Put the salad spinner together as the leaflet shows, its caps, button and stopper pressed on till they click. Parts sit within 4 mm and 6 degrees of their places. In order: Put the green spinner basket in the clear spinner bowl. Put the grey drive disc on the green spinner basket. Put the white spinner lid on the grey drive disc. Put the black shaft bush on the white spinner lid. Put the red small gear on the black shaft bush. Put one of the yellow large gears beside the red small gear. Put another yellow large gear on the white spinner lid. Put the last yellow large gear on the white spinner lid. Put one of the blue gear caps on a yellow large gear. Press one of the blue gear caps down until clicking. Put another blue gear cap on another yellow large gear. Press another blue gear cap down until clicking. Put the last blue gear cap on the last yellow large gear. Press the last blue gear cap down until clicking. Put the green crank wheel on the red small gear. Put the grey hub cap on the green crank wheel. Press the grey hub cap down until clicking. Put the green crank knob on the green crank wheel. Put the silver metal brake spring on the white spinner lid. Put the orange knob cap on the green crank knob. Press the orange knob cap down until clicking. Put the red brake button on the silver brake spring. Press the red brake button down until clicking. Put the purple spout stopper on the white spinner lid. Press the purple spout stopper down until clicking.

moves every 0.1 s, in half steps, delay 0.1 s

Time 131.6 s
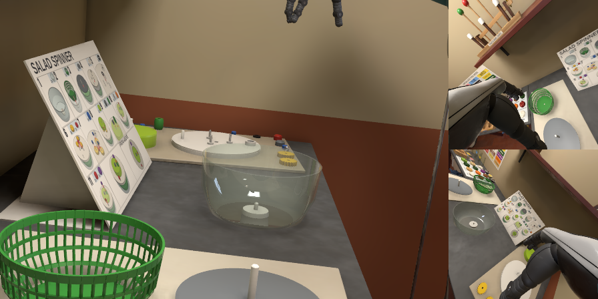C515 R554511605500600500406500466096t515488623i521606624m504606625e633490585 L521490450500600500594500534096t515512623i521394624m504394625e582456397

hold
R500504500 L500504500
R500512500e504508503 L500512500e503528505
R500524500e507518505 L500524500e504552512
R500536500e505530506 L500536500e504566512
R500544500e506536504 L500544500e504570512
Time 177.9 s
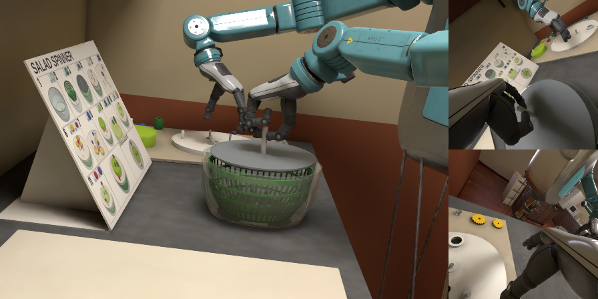C515 R510575612500600500573500432096t515490624i521602625m504605625e555508627 L524565524491600502587509451000t518465606i520446609m507455563e588512449

L500510500499500503500
L500510500
L500508500
L500508500
L500506500t502492497i500508495
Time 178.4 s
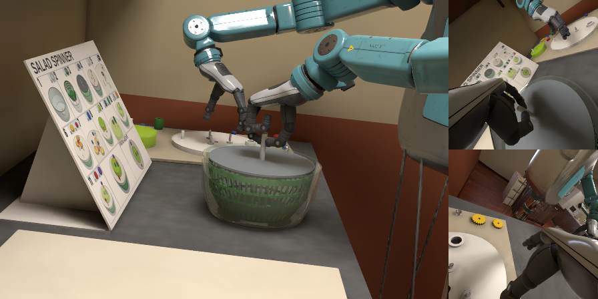C515 R510575612500600500573500432096t515490624i521602625m504605625e555508627 L524568524489599501587510451000t518465606i520446609m507455563e589514449

L500506500
L500504500
hold
hold
R498502501503512501500 L500502500t501494498i501506497
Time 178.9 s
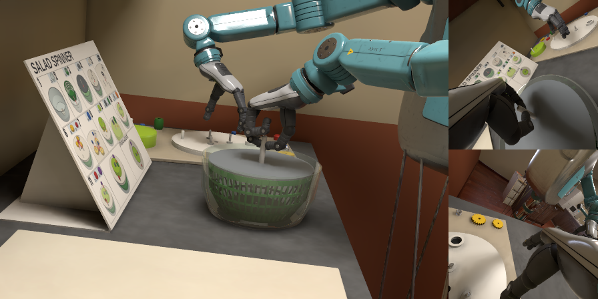C515 R510575612500600500573500432096t515490624i521602625m504605625e555508627 L524569524489599501587510451000t519465607i519446608m507455563e589515450

R495502503504524500500 L500504500t500498499i500502499
R492502506504532500500 Lt500501500i500499500
R489504510505534502500 Lt500502500i500499500
R487506511505536502500 Lt500502500i500498500
R487506511505536502500 Lt500503500i500498500
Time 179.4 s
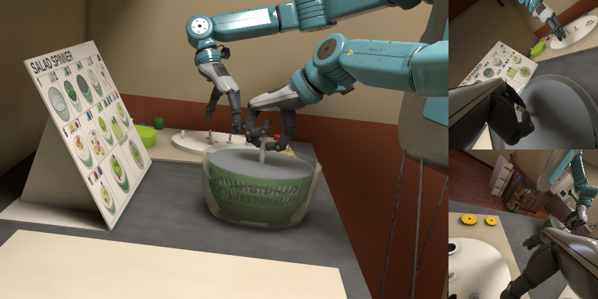C515 R508576614500600505555504417096t515490624i521602625m504605625e557507628 L524570524489599501587510451003t518467606i519444609m507455563e589515450

R487504511505538502500 Lt500506501i499493499m500501502
R487504509505538502500 L500498500t499505500i499492499m500501505
R487504511505538502500 L500486500t499502500m500500506
R487506509505538502500 L499470498t500499500m500500506
R487506511505540502500 L500452496t500498500m500500505
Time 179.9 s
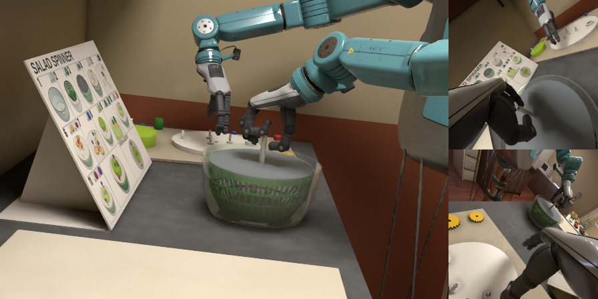C515 R505577616501600509527508404096t515490624i521602625m504605625e560505631 L524569524489599501587510451012t518472607i518436608m507456567e589515449

R487506511505540502500 L498440487m500501505
R487504509505538502500 L495432462499500498500
R487504509505538502500 L489430434498500496500
R487504509505538502500 L485442407500500496500e508454431
R487504511505536502500 L484458396500500496500
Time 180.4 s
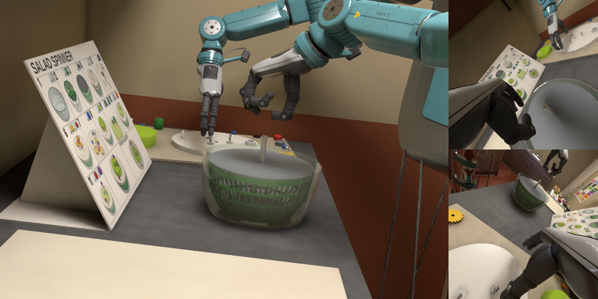C515 R501579619504599513489514402096t515490624i521602625m504605625e563502635 L522552514490599501587509451010t518471607i518435608m507456574e588507442

R487506511505534502500 L483474390500500496500
R489506510504534500500 L482482388499500494500
R492504506504532500500 L481488386
R493502504505530502500 L481492386500500496500
R496500502503518501500 L481496386499500494500
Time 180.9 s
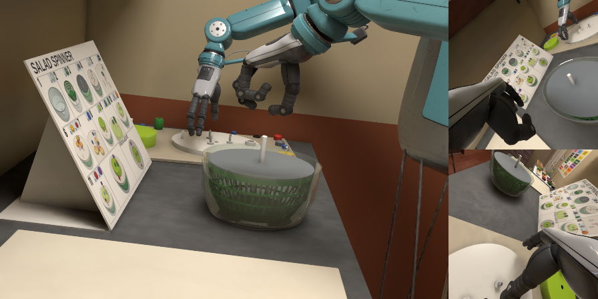C515 R499580622508598516460518410096t515490624i521602625m504605625e565498637 L518546485494600501587506451010t518471607i518435608m507456574e594500424

L482498388499500494500
R500500500500500500500 L482498388500500496500
L483500390500500496500
R500500500 L486500409e512490483
L491502433498500496500
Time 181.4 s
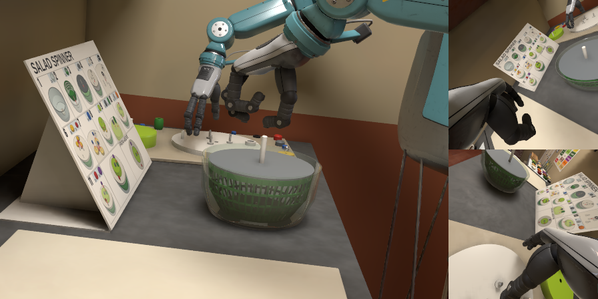C515 R498580622509598517455519413096t515490624i521602625m504605625e565495638 L514545458498600501587502451010t518471607i518435608m507456574e601499416

L494500465
hold
L499500498
L500500500
hold
R500512500
